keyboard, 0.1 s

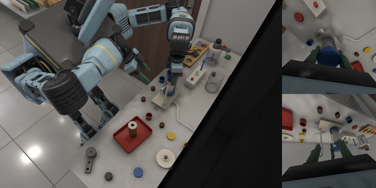R 43 645 618, 65 76 -5, 8 0 100, 56. L 167 687 642, 1 100 0, -1 0 -100, 57. Base. Camera 821, 2 78 62, 100 -2 0

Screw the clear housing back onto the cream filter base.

L> e11 x9
